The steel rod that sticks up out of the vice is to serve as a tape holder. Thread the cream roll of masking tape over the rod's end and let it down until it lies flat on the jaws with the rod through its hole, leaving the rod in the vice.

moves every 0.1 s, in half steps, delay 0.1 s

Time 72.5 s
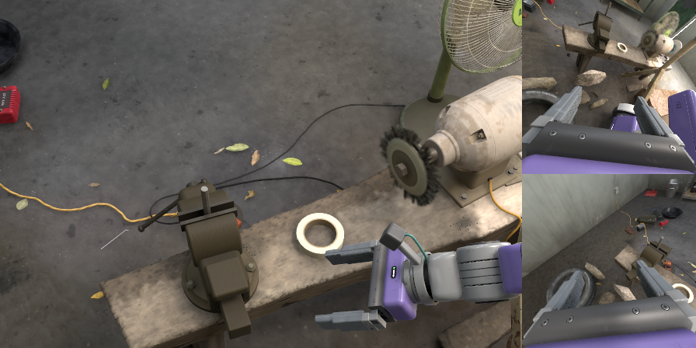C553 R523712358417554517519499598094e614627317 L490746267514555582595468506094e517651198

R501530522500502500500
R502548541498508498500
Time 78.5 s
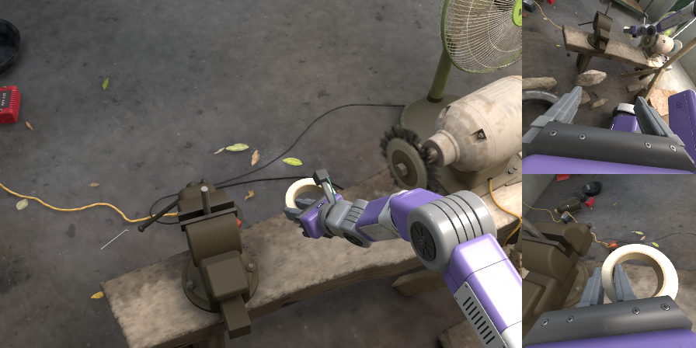C553 R515787445448564556574500568023e566690370 L490747267514555582595468506094e517651198

R444416484500492500500
R438422483500492500500
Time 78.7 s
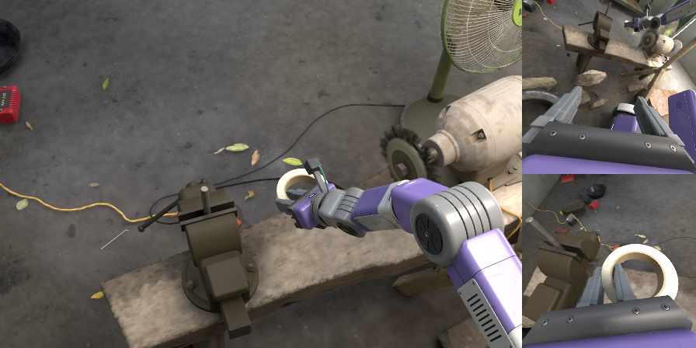C553 R510777443447564555572500569023e566683368 L490747267514555582595468506094e517651198

R428428480500492500500
R422436479502492500500
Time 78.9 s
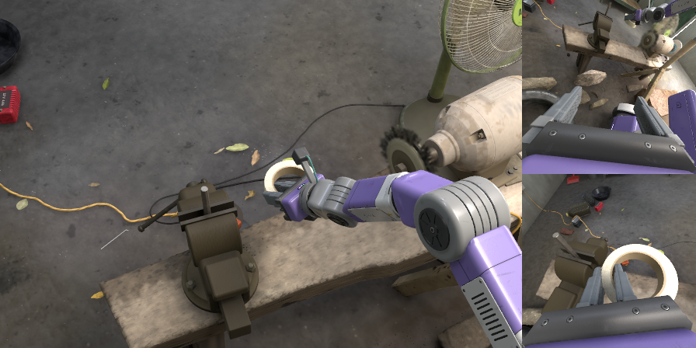C553 R503769441445564553570500571023e566678367 L490747267514555582595468506094e517651198

R416446478502492500500
R410458478500494500500
